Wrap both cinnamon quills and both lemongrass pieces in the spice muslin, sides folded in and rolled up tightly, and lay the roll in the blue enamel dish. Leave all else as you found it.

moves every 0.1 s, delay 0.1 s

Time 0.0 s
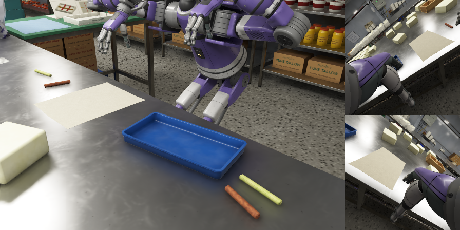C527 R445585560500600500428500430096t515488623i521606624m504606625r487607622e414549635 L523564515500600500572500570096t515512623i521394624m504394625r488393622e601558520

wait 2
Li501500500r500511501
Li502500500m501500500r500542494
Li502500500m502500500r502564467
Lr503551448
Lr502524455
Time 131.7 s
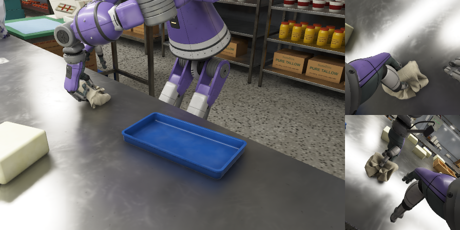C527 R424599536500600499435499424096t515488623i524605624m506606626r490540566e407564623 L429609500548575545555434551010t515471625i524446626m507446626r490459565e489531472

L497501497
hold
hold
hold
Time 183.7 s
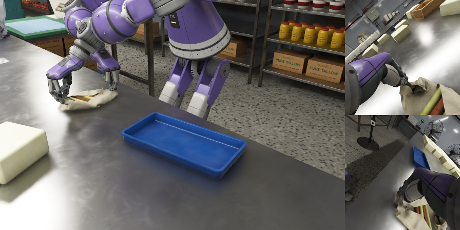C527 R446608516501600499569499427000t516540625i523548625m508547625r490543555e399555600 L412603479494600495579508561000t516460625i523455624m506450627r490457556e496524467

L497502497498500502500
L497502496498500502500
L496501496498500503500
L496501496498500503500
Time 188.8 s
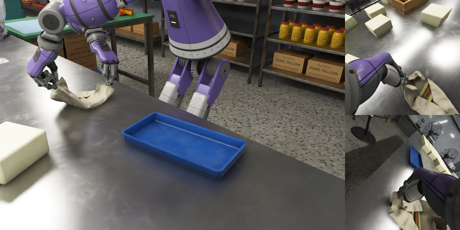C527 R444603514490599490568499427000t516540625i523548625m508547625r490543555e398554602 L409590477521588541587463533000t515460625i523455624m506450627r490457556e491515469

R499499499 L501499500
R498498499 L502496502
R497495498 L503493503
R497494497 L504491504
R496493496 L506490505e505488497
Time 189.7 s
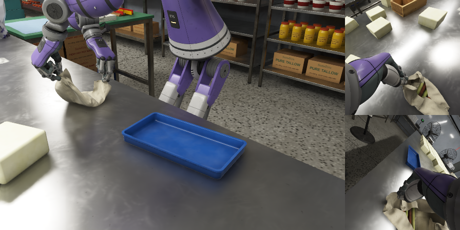C527 R441598512489599489568499427000t516540625i523548625m508547625r490543555e396551600 L413583481521589541587464534000t515460625i523455624m506450627r490457556e495509466

R495492495497500504500 L507490508
R495493495496500505500 L507491508
R495493495496500504500 L507491507
R496495496497500503500 L505493506
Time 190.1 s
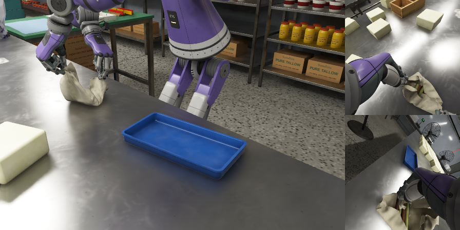C527 R439595510484597484568499427000t516540625i523548625m508547625r490543555e396550600 L415579484521589541587464534000t515460625i523455624m506450627r490457556e498506466

R497496497498500502500 L504495504
L502497502
hold
hold
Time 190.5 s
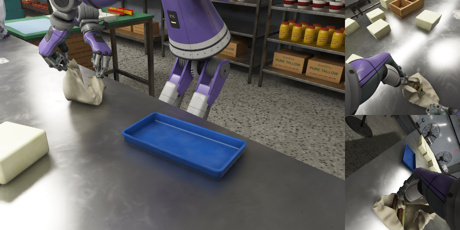C527 R438594509482597482568499427000t516540625i523548625m508547625r490543555e396550600 L416578485521589541587463534000t515460625i523455624m506450627r490457556e499504465

hold
hold
R501502501501500500500 L498503498
R502504503501500499500 L496507496
R504507505502500497500 L492512492
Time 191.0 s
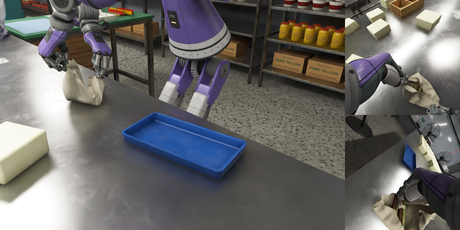C527 R438594509482597483568500427000t516540625i523548625m508547625r490543555e396550600 L416578485521588541587463533000t515460625i523455624m506450627r490457556e499504465

R506510506503500496500 L489516489
R507511507504500496500 L488519487
R507512507505500496500 L487520486
R506512507505500496500 L487519487498500502500e486512507
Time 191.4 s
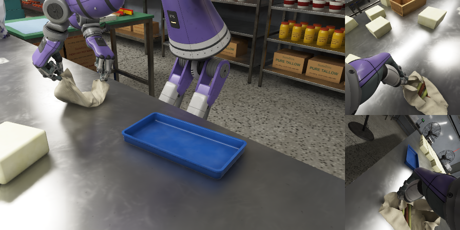C527 R440598512487598487568499427000t516540625i523548625m508547625r490543555e396551601 L412585480522588542587463533000t515460625i523455624m506450627r490457556e495510467

R506513506504500495500 L488519489496499503500
R505513505504500495500 L490519490494499504500
R503513504505500495500 L491519491493498505500
R503511503505500495500 L492518492492498506500
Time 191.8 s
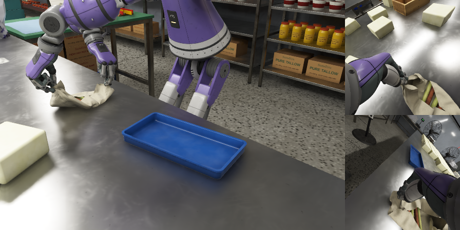C527 R443604514494600493568500427000t516540625i523548625m508547625r490543555e397553601 L407593476518591537588469536000t516460625i523455624m506450627r490457556e490515469

R502511503504500495500 L492517492492498507500
R502511503503500496500 L493517493492498507500
R501510502502500498500e500501498 L494516494492497506500
R502509501501500499500 L495515495493496506500
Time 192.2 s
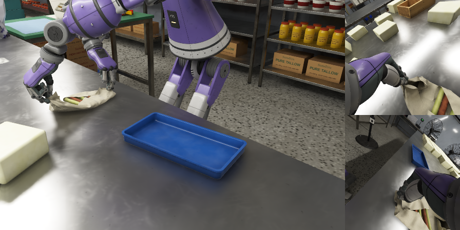C527 R444608516500600499568499427000t516540625i523548625m508547625r490543555e398555601 L403600472508596527589481542000t516460625i523455624m506450627r490457556e489517470

R501507501 L496512496495497506500
R501505501 L497509498496498505500e501505500
R500504500 L498506499497499503500e502506500
R500502500 L499503499499499502500
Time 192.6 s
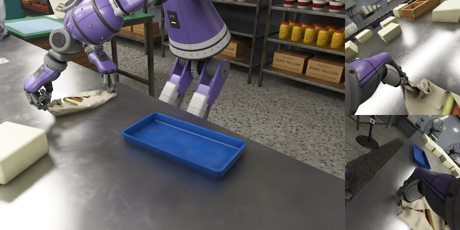C527 R444611516500600499568500427000t516540625i523548625m508547625r490543555e399555601 L401605471500598519588491546000t516460625i523455624m506450627r490457556e489519470

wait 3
L500500500
hold
Rt501520492
Rt500511495i500499499m499499498r500499502
Rt499494499i502511501m499513500r500497506
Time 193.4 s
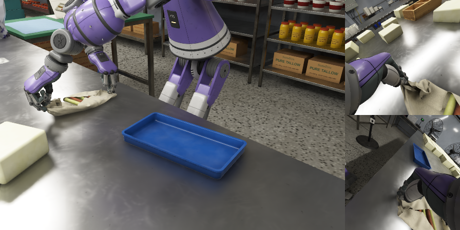C527 R444611516500600499568499427000t516540625i523548625m508547625r490543555e399555601 L401605470499598520588492547000t516460625i523455624m506450627r490457556e489519470

Rt499482500i502519501m500518500r500499507
Rt499479501i501520500m500519501r500500507
Rt500486501i499514500m499514501r500499505
Rt500495500
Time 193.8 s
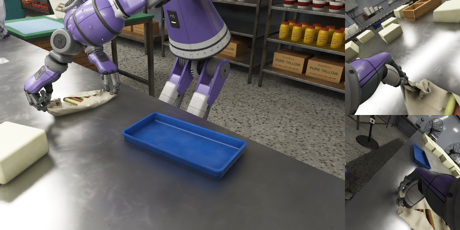C527 R444611516500600499568499427027t515524625i524567626m507566625r490541563e399555601 L401605470499598520588492547000t516460625i523455624m506450627r490457556e489519470

Rr500499502
Ri500501500
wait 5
R500498500
R500491500
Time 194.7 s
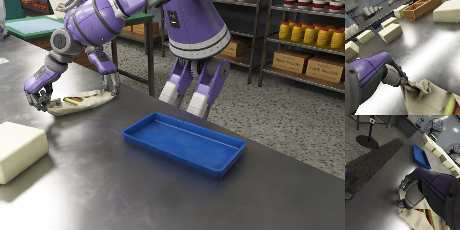C527 R444611516500600499568499427035t515522624i523571626m506571626r490540566e399555601 L401605470499598520588492547000t516460625i523455624m506450627r490457556e489519470

R500484500500501500500
R499481499500507500500
R497481499500514500500
R496486499500523500500
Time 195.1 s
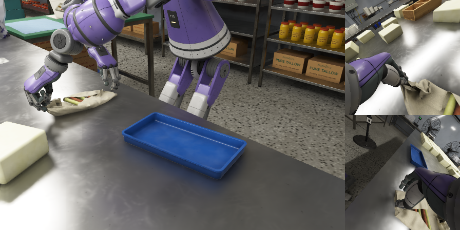C527 R444604516500600499561499421035t515522624i523571626m506572626r490540566e398553602 L401605470499598520588492547000t516460625i523455624m506450627r490457556e489519470

R496493499501529500500
R496497499501533499500
R495497498500534500500
R495497499500535500500
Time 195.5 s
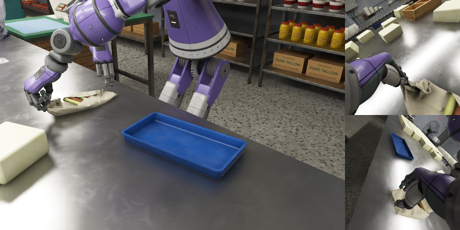C527 R442602515500600500521500402035t515522624i523571626m506572626r490540566e401558605 L401605470499598520588492547000t516460625i523455624m506450627r490457556e489519470

R495497498500534500500
R495498498500534500500
R495498498500535500500
R496498499500534500500e517518484
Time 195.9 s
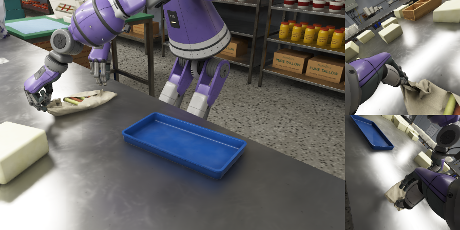C527 R440601515501600500479500402035t515522624i523571626m506572626r490540566e405564604 L401605470499598520588492547000t516460625i523455624m506450627r490457556e489519470

R496498499500530501500
R497499499501523501500
R498499499501516500500
hold
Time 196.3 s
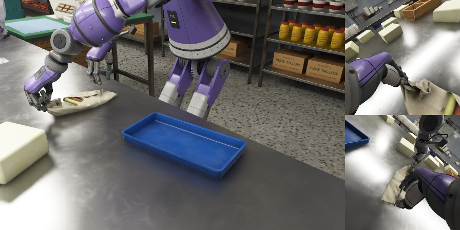C527 R438600515501600500444500417035t515522624i523571626m506572626r490540566e412571597 L401605470499598520588492547000t516460625i523455624m506450627r490457556e489519470

R500500500500502500500
hold
hold
R501507500500498501500t500506500i500494500m500495500
R501514501500496501500
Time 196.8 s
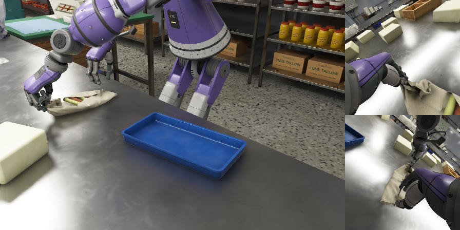C527 R438600515501600500440500420035t515522624i523571626m506572626r490540566e413572596 L401605470499598520588492547000t516460625i523455624m506450627r490457556e489519470

R501522503500494500500t500502500i500498500m500498500
R502526503500493500500t500505499i500497499m500497499r500500499
R502526502500495500500t500501500i500499500m500498500r500501500
R501520501500497500500r500501500e500501506
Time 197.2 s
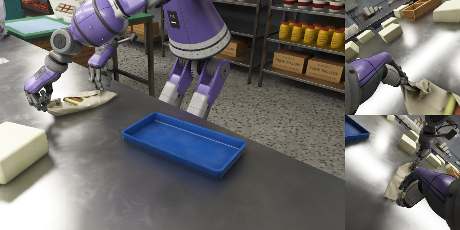C527 R439609515500600500447500415023t515528624i523566625m506567625r490540566e414573601 L401605470499598520588492547000t516460625i523455624m506450627r490457556e489520470

R500514501r500500501e499499503
R499508500r500499500
R500505501
Rm500501500
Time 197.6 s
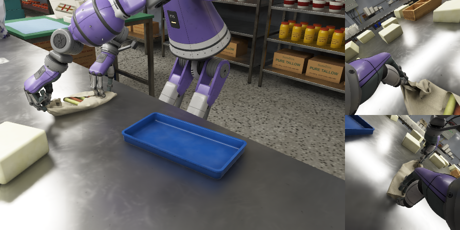C527 R439613515500600500449500414022t515527624i523564625m506565625r490540566e414573602 L401605470499598519588492547000t516460625i523455624m506450627r490457556e489519470

Ri501502500
hold
Ri501502500
Rt500503500i500499500m500498500
R499505499t500505500i500496500m500495500
R499505498
R498505497t500506500i500496500m500495500
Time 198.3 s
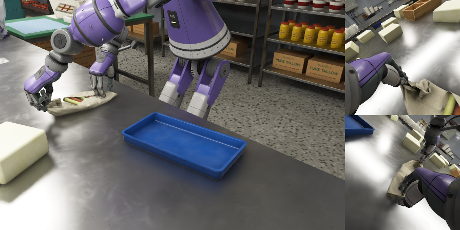C527 R439613515500600500449500414020t514527625i524563625m506562625r490540566e414573602 L401605471499598520588492547000t516460625i523455624m506450627r490457556e489520470

R497505497t501507499i500496500m500495500
R496505497t501509499i500496500m500495500
R496505497t501510499i500496500m500495500
R497505497i500496500m500495500
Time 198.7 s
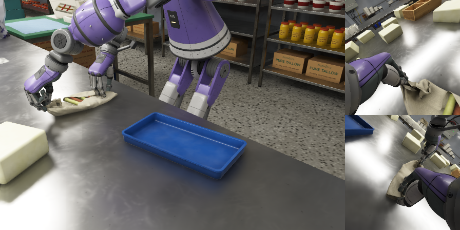C527 R439613514501600501449501414014t514528625i524558625m506557625r490540566e414573601 L401605471499598520588492547000t516460625i523455624m506450627r490457556e489520470

R497505497t501509499i500496500m500495500
Rt501509499i500496500m500495500
Rt501509499i500496500m500495500
Rt501509499i500496500m500495500
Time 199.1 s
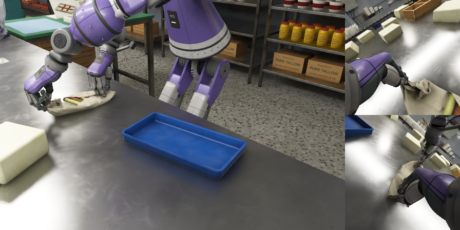C527 R438613513501600501449501414004t514533625i524554625m506551626r490540566e414573600 L401605471499598520588492547000t516460625i523455624m506450627r490457556e489520470

Rt500508499i500495500
Rt500509499i500495499
Rt500507499i499499500m500498499
Rt501513496i498497499m500494497r500500499
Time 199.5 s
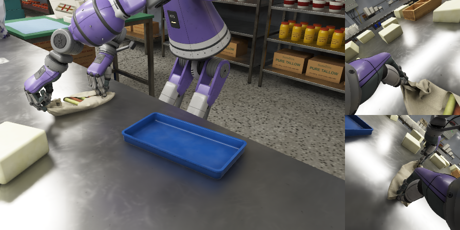C527 R438613513500600500449500414000t515537626i525549625m506548626r490540566e414573600 L401605470499598520588492547000t516460625i523455624m506450627r490457556e489519470

Rt502520492i497493497m499491495r500500497
Rt502525490i497490496m498489494
Rr500500497
Rr500500497
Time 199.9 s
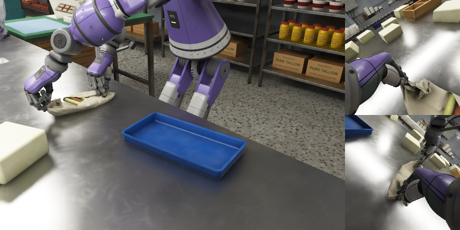C527 R438613513500600500449500414000t515537626i524548625m508548626r490540563e414573600 L401605471499598520588492547000t516460625i523455624m506450627r490457556e489519470

hold
Rr500500497
Rr500501497 L500501499500500499500
R499502499 L500501499503501497500
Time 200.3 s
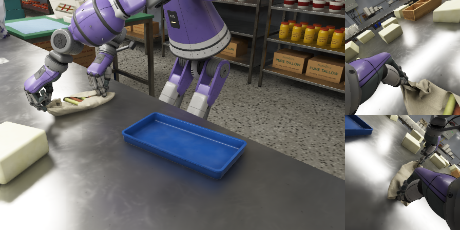C527 R438613513500600500449500414000t515537626i524548625m508548626r490540560e414573600 L401605471499598520588492547000t516460625i523455624m506450627r490457556e489519470

R499498499r500501498 L499500498506502494500
R498491497r500501498 L498499497511504489500
R498485496m497490494 L499499498515506486500
R499485496r500501499 L499500501515506488500
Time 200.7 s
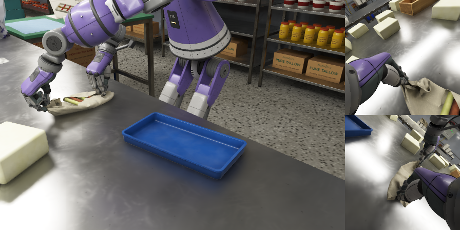C527 R437610512500600500448500414000t515538626i524548625m508548626r490542557e413572600 L401605470511595530588477542000t516460625i523455624m506450627r490457556e487523472

R500490498r500501499 L500500501510504492500
Rr500501499 L500500501505502496500
hold
R500500500
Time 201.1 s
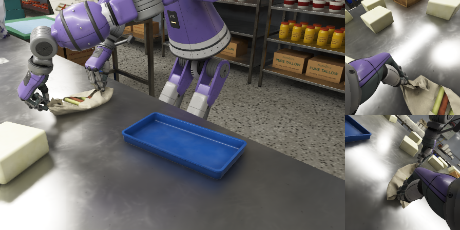C527 R437607512500600500449500414000t515538626i524548625m508548626r490543556e413572598 L402605471522588541587463533000t516460625i523454624m506450627r490457556e480530479

hold
hold
R498497498
R496493495500501500500
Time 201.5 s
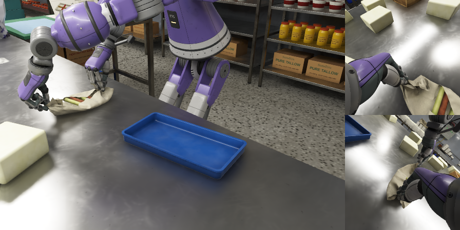C527 R437607511500600500448500414000t515538626i524548625m508548626r490543556e413572598 L402605471522589541587463533000t516460625i523454624m506450627r490457556e480530479

R493487492500502500500
R491483489500503500500
R489482485
R488483482e494490482
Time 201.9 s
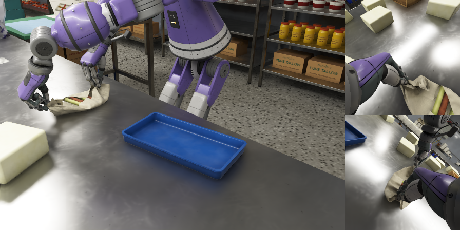C527 R434601508500600500446500416000t515538626i524548625m508548626r490543556e412570594 L402605471522589541587463533000t516460625i523454624m506450627r490457556e480530479

R486487481e494489483
R486491480
R486498480
R486504480500500500500
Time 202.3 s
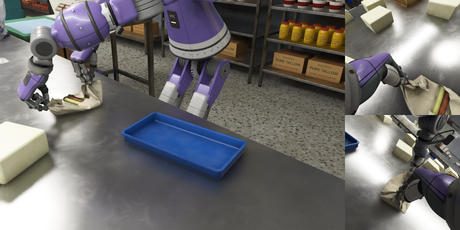C527 R428597500500600500446500416000t515538626i524548625m508548626r490543556e410567588 L402605471522589541587463533000t516460625i523454624m506450627r490457556e480530479

R487510482
R489514485
R491517487
R493517490
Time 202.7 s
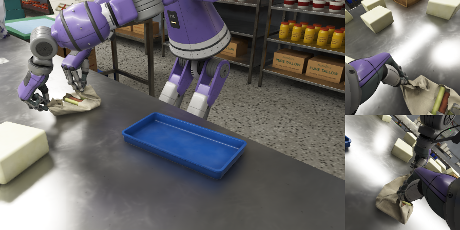C527 R423601493500600501446501416000t515538626i524548625m508548626r490543556e411566584 L402605471522589541587463533000t516460625i523454624m506450627r490457556e480530479

R494514493
R496509496
R499505498
R500502499
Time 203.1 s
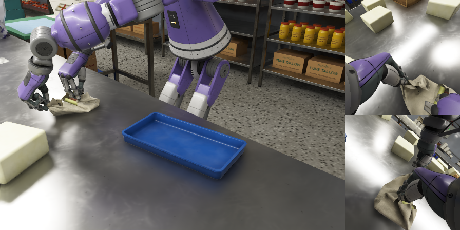C527 R421606490500600501446501416000t515538626i524548625m508548626r490543556e412567583 L402605471522589541587463533000t516460625i523454624m506450627r490457556e480530479

hold
hold
R502495503
R504490506
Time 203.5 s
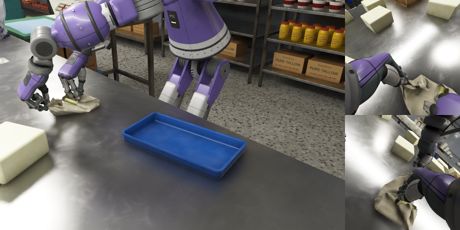C527 R421606490500600501446500416000t515538626i524548625m508548626r490543556e412567583 L402605471522589541587463533000t516460625i523454624m506450627r490457556e480530479

R506484509e494495503
R507479512
R508477514
R508478514
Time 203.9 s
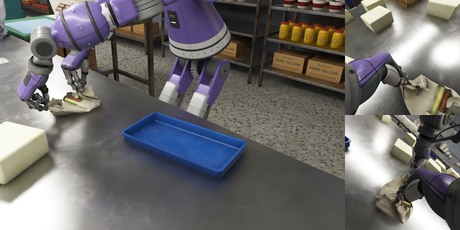C527 R424599494500600500446500416000t515538626i524548625m508548626r490543556e410566584 L402605471522589541587463533000t516460625i523454624m506450627r490457556e480530479

R505481509
R501485504
R496491497499500500500
R493496491498500501500
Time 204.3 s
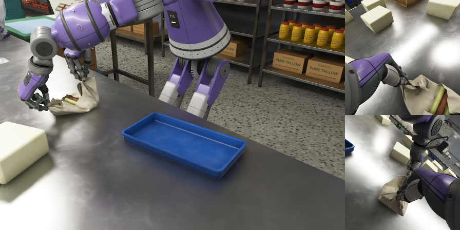C527 R425592497500600500446500416000t515538626i524548625m508548626r490543556e409564585 L402605471522589541587463533000t516460625i523454624m506450627r490457556e480530479

R491503488497500502500
R491508487495500503500
R491514487495500504500
R492516488495500503500
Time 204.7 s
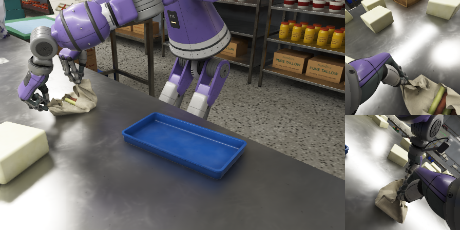C527 R422593492497600495446494416000t515538626i524548625m508548626r490543556e409564584 L402605471522589541587463533000t516460625i523454624m506450627r490457556e480530479

R493518489495500503500
R494520491496500502500e504505503
R495520492497500502500e503504502
R496518494
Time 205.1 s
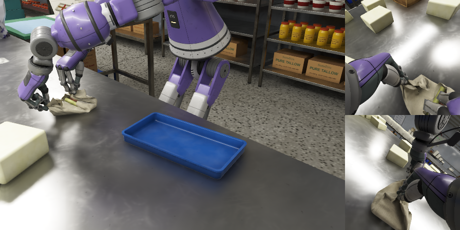C527 R419601488493599489446487417000t515538626i524548625m508548626r490543556e411566585 L402605471522589541587463533000t516460625i523454624m506450627r490457556e480530479

R498514496
R499509498499500500500
R499505499
hold
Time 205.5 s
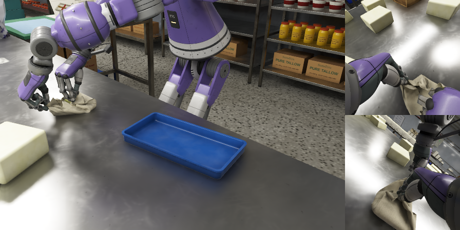C527 R418606486493599488446486417000t515538626i524548625m508548626r490543556e412568585 L402605471522589541587463533000t516460625i523454624m506450627r490457556e480530479

hold
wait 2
R499501500499502501500
R498503499498504501500
R497507499498505502500
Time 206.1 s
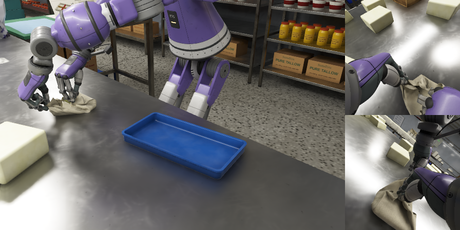C527 R417606486492599487446485417000t515538626i524548625m508548626r490543556e412568585 L402605471522589541587463533000t516460625i523454624m506450627r490457556e480530479

R496508499498504502500
R497508500499503501500
R499505500
R500503500500501500500
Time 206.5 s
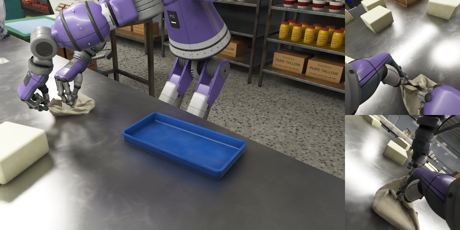C527 R416609486489598486441482421000t515538626i524548625m508548626r490543556e414570585 L402605471522589541587463533000t516460625i523454624m506450627r490457556e480530479

hold
hold
hold
R500500499t501521492i498494497m497492495r500500501
R499500499t501509496i500505501m498502498r500499504
